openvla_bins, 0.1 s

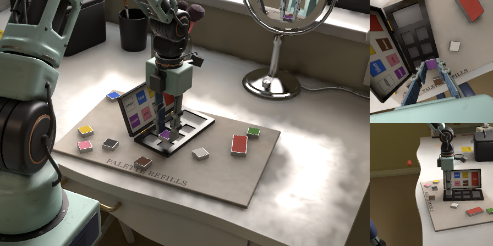R -43 15 1320, -4 83 55, 79 36 -49, 30. Base. Camera 812, 5 -83 -55

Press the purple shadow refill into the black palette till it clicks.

128 129 128 128 128 128 42 128 128 128
